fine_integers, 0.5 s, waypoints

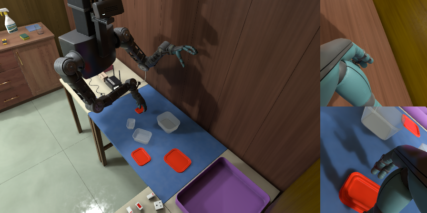R 285 149 25, 2 -1 -100, 97 -26 2, 76, tips 15 1 124, 23 92 126, 6 92 125, -10 40 67. L 590 242 557, 88 -28 -38, -43 -10 -90, 96, tips 15 12 123, 21 -106 124, 4 -106 125, -13 -107 122. Base. Camera 1040 -880 1312, -35 62 -70, 84 54 6
28528,14944,2490,24763,18983,95,7635,1484,90,12402,2342,9234,12566,600,9215,12536,-1003,4008,6652,58975,24184,55712,-15175,16443,-12971,9600,1504,1197,12309,2111,-10565,12424,399,-10619,12530,-1256,-10689,12155,0,0,0

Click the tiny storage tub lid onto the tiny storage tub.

28528,14925,978,24692,19129,106,7533,1509,167,12493,2338,9217,12563,605,9201,12541,-1001,4008,6663,58986,24168,55711,-15170,16442,-12975,9600,1503,1197,12309,2112,-10564,12424,399,-10618,12530,-1257,-10690,12154,1,4,-3
